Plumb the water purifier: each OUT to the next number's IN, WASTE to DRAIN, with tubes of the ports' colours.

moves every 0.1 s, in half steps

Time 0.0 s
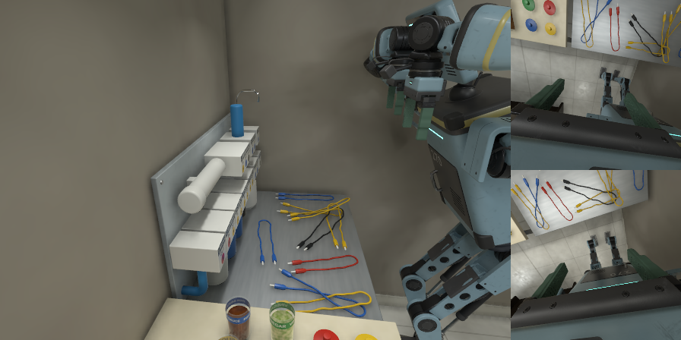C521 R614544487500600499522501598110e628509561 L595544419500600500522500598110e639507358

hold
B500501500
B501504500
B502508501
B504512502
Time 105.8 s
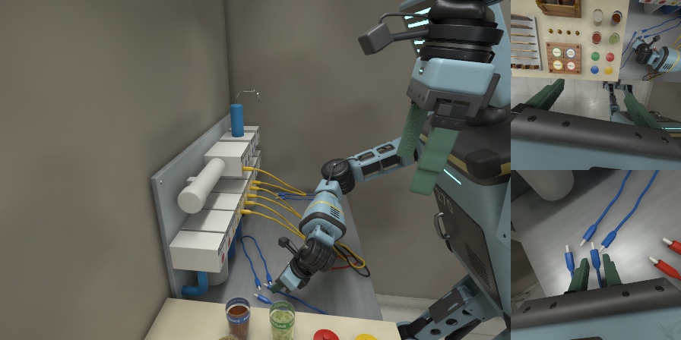C521 R509666421450580533554500584026e567595468 L547532333487599505532500595110e605508280

R493512503
hold
hold
R500500500500500500474
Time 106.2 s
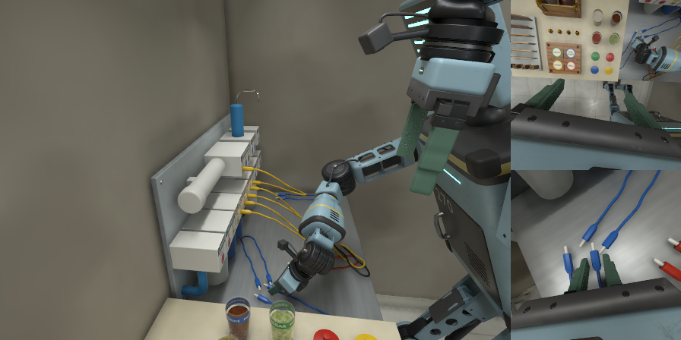C521 R508667421449580533554500584026e567596468 L547532333487599505532500595110e605508280

hold
hold
hold
hold
hold
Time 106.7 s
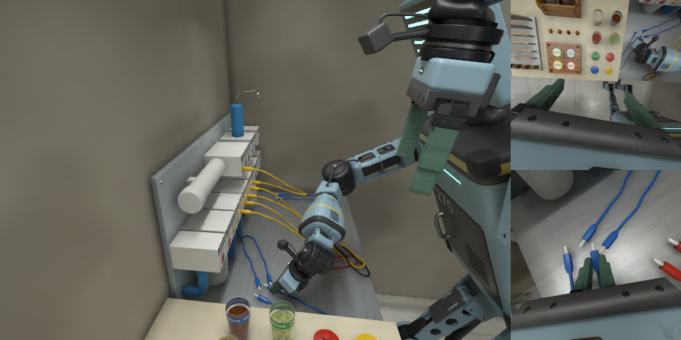C521 R508667421449579533554500584014e567596468 L547532333487599505532500595110e605508280

R504480499
R507454497
R505424497
R505402497e483446518
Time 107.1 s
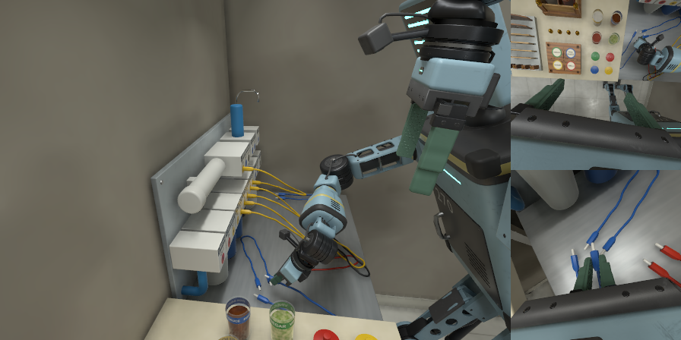C521 R509655420449579532554500584014e566592471 L547532333487599505532500595110e605508280

R500384498502500500500e483434518
R496380499502498502500e485434518
R494380501502496502500e488434516
R489378504503496505500e490434513
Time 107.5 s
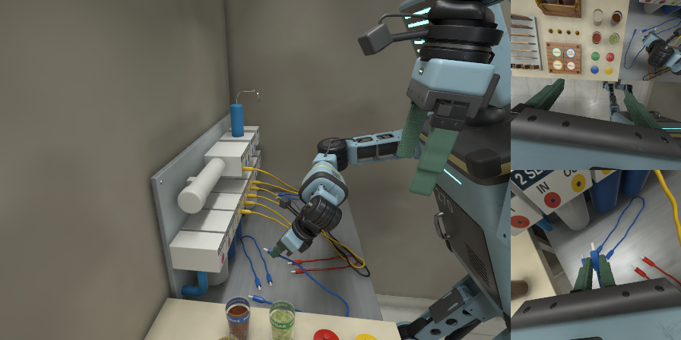C521 R509629420446578532552500586014e563577475 L547532333487599505532500595110e605508280

R486376502503494505500e493432507
R488378502503494505500e497434508
R488378502505494507500e499434506
R486378502505492507500e501432504
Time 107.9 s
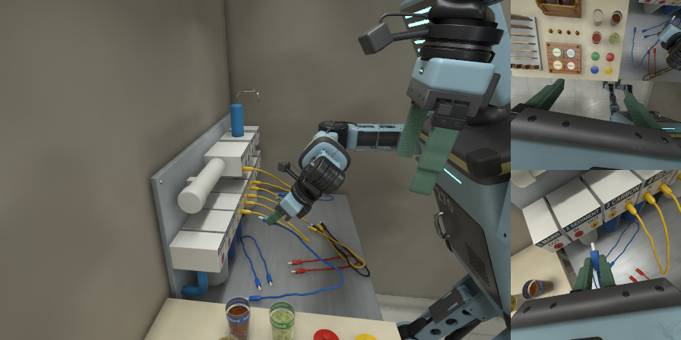C521 R506598421441574531546500589014e562559477 L547532333487599505532500595110e605508280

R486378502503490507500e505436509
R486378502503488507500e509434509
R486380500503484507500e511436508
R486376500503482507500e513436506
